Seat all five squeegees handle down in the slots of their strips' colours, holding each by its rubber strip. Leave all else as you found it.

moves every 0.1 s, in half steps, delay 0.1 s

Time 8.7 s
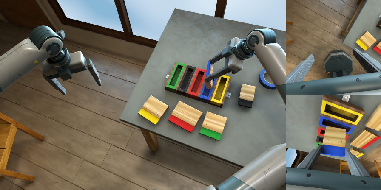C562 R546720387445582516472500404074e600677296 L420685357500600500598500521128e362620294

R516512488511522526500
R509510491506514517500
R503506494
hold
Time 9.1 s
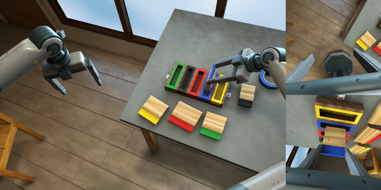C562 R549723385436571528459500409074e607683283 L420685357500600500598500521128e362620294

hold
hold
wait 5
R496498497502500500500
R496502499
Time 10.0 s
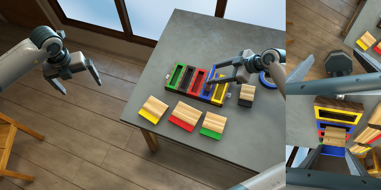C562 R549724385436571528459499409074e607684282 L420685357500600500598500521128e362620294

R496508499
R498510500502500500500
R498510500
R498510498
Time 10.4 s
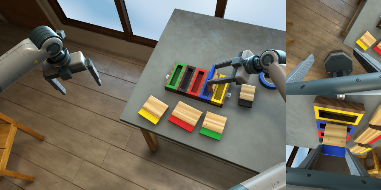C562 R548725386436571529459500409074e607684282 L420685357500600500598500521128e362620294

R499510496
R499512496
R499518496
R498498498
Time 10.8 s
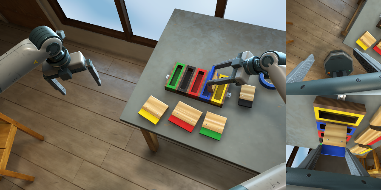C562 R548726386435570530459501409074e608684282 L420685357500600500598500521128e362620294

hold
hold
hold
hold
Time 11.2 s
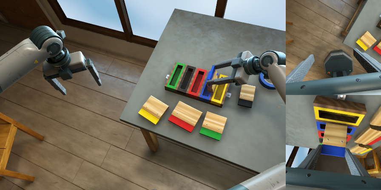C562 R548726386435570529459500409074e607684282 L420685358500600500598500521128e362620294

hold
R498494498
R498490498
R498486498
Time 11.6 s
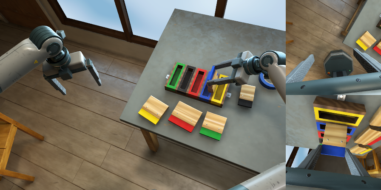C562 R548726386436571529459500409074e608684282 L420685357500600500598500521128e362620294

R498482498
R498482498
R498486498
hold
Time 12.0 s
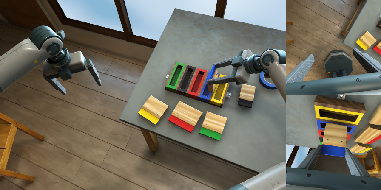C562 R548724386436571529459500409074e607684282 L420685357500600500598500521128e362620294

hold
hold
R498492498503500505500
R498488498505500511500
R496488497509500521500
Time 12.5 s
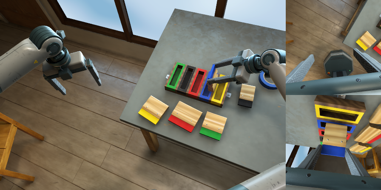C562 R548723386435570530459501409074e607684282 L420685357500600500598500521128e362620294

R496492497512500528500
R498500498513502526500
R498504498509502519500
hold
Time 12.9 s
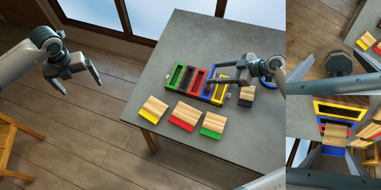C562 R548723386425557534459500409074e609686278 L420685357500600500598500521128e362620294

hold
R498496498
hold
hold
hold
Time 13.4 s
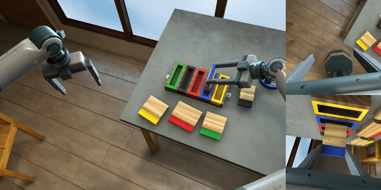C562 R548723386424555535458500409074e609687277 L420685357500600500598500521128e362620294

R498502498
R498506498
R500510498500498500500
R500510498
R499510496
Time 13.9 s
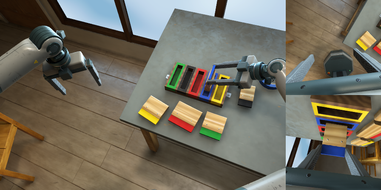C562 R548725386424555535459500409074e609687277 L420685357500600500598500521128e362620294

R499510496
R499510496
R498512498
R498512498
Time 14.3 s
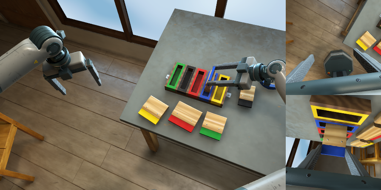C562 R548727386424555535459500409074e609687277 L420685357500600500598500521128e362620294

R498512498
R498510498
R498510498
R498510498
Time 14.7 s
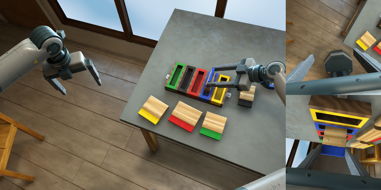C562 R548730386424555534459500409074e609687278 L420685357500600500598500521128e362620294

R498510498
R498510498
R499510496
R499510496
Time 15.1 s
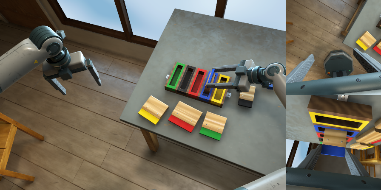C562 R548732386424555534459500409074e609688278 L420685357500600500598500521128e362620294

hold
R498500498
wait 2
R498498498500500500500
hold
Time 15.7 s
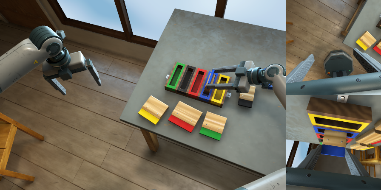C562 R548733386424554535459500409074e609688278 L420685357500600500598500521128e362620294

hold
hold
R498496498
hold
hold
hold
R498498498500500500521
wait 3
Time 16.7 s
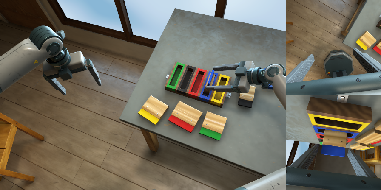C562 R548733386424554535459500409095e609688278 L420685357500600500598500521128e362620294

R498496498
R503492496
R507488493
R514480490
R518474488
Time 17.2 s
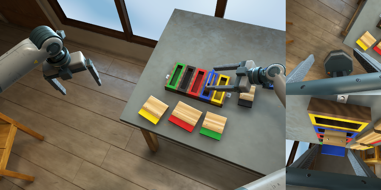C562 R549733385424554535459500409095e609688277 L420685357500600500598500521128e362620294

R516472490499498496500
R511478493497494492500
R507484495494486483500
R507488493491476475500
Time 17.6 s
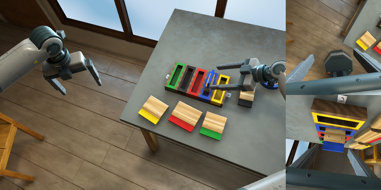C562 R552729384424557532461500408095e610687276 L420685357500600500598500521128e362620294

R512492490489468464500
R516496486488460456500
R523500483489456450500
R527504482491454446500
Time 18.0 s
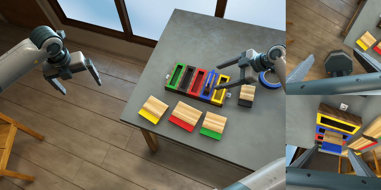C562 R554728383434574514480501402095e606685286 L420685357500600500598500521128e362620294

R531508478496454445500
R536512477500454445500e472472541
R540514473504454446500e480474527
R542516472508454447500e490478511
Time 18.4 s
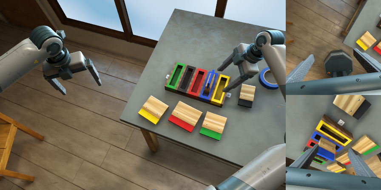C562 R560730379460591497508501400095e600680296 L420685357500600500598500521128e362620294

R542518472511456447500
R544520472515456448489
R545522470519454448500
R545522470521454450500
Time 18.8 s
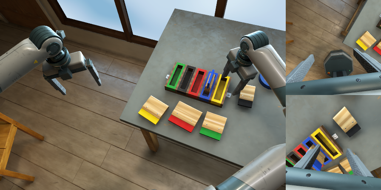C562 R568734375492600498536501407084e600677296 L420685357500600500598500521128e362620294

R545522470525454453500
R542522472528456456500
R540524473532456458500
R538522475534456460500
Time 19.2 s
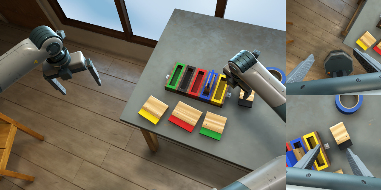C562 R576738370519597515560501420084e605681287 L420685357500600500598500521128e362620294

R538522477536456463500
R533520478537456465500
R529520480541454469500
R523518483544454472500
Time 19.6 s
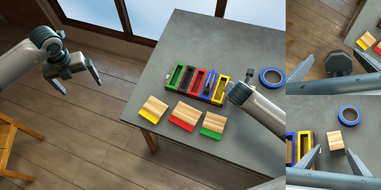C562 R583743366532584543580500440084e611687271 L420685357500600500598500521128e362620294

R518516484542458478500e520542374
R514514488537464483500e511532391
R509512491528474488500e505522420
R505512493519484493500e501512450
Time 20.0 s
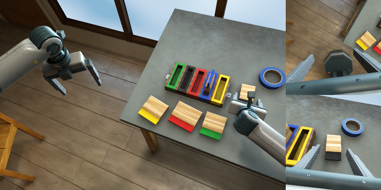C562 R586746364529566569592500461084e615694250 L420685357500600500598500521128e362620294

R501506496e502508474
R498502498504496499500
hold
hold
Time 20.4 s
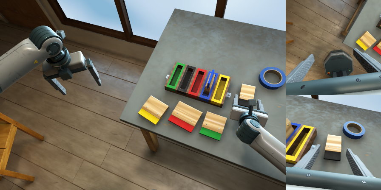C562 R587748364527561574594500466084e615696243 L420685357500600500598500521128e362620295

hold
R501506496
R501514496500500502500
R499526496
R498530498
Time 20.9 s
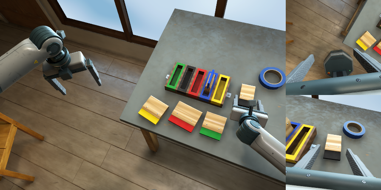C562 R587749363527561574594500466084e615696243 L420685357500600500598500521128e362620295

R498530498
R498526498
R498516498
R498510498
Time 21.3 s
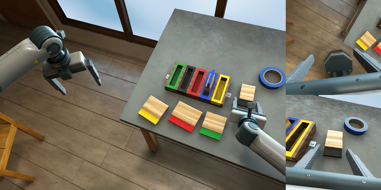C562 R587754363526561574594501466084e615695244 L420685357500600500598500521128e362620294

hold
hold
hold
R498498498500500500460
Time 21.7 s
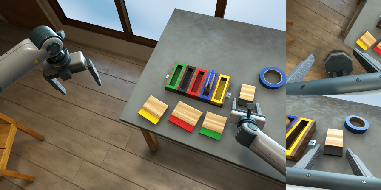C562 R587756363526562574594501466084e615695244 L420685357500600500598500521128e362620295

R498498498500500500460
R498498498500500500460
R498496498500500500481
hold
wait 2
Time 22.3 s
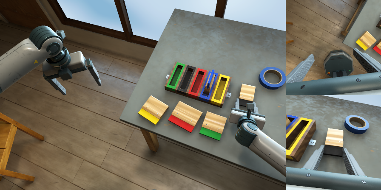C562 R587756363526562574594501466059e615695244 L420685357500600500598500521128e362620295

hold
R498486498498502500500
R498472500496504501500
R491450505489512505500
R485434508483522508500
R472418512474534513500
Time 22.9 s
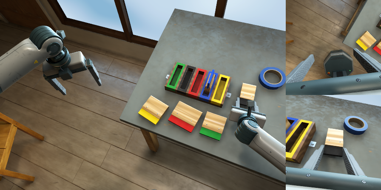C562 R587752363527564572593501464059e615695246 L420685357500600500598500521128e362620294

R463408517467542518500
R453402522465544521500
R446398525464544523500
R440398526466544526500e447430644
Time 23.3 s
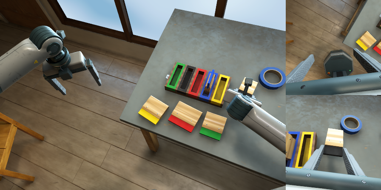C562 R581738367534579552583502444059e613689266 L420685357500600500598500521128e362620294

R433400529468546528500
R429402532472546530500
R422406536473546533500
R420414539477544535500
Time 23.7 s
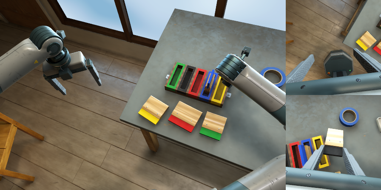C562 R571721372529592525564501423059e603676290 L420685357500600500598500521128e362620294

R416422541479546535500
R413432542483546538500
R411440544484548540500
R411454544488548543500
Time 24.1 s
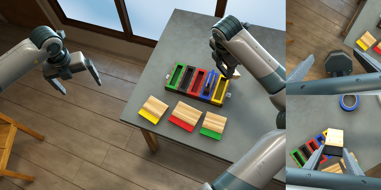C562 R556707380512599505540500408059e590666307 L420685357500600500598500521128e362620294

R411466544492550545500e455486544
R416484541495550548500e476502527
R420498539499550548500e494516511
R426518536501550549500e515536494
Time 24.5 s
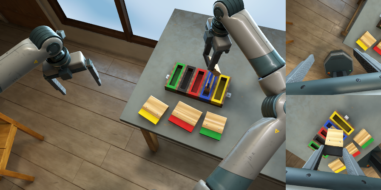C562 R541701388484599498510500401059e582663315 L420685357500600500598500521128e362620294

R435534533505550549500
R444552526509550550500
R455566520512548546500
R468576512511540538500
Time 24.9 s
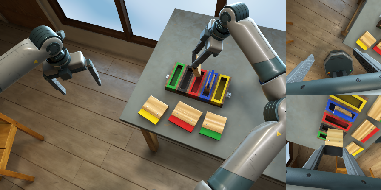C562 R528707394457590509479500402059e587671312 L420685357500600500598500521128e362620294

R477578507510530528500
R486564502508516515500
R492546499505508507500
R496524497
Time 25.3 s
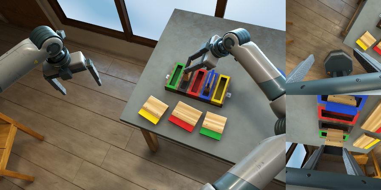C562 R524720397444580524460500408059e595681304 L420685357500600500598500521128e362620294

hold
hold
R501498496
hold
